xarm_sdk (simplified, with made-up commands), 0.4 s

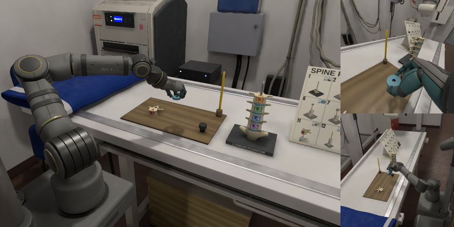R 516 -73 147, 54 17 -83, 28 -96 -1, 19, tips 13 17 104, 13 61 105, 6 37 55. Base. Camera -239 -436 515, 78 41 -47, 47 -88 1
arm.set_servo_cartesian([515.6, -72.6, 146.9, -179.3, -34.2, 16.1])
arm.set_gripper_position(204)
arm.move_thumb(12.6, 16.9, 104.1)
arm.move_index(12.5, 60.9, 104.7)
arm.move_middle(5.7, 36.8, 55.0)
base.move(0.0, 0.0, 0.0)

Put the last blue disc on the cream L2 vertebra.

arm.set_servo_cartesian([527.8, -170.7, 193.6, -179.7, -34.5, 11.0])
arm.set_gripper_position(40)
arm.move_thumb(12.6, 21.7, 103.3)
arm.move_index(13.0, 56.4, 103.9)
arm.move_middle(5.7, 36.8, 55.4)
base.move(-0.2, 0.0, 0.0)
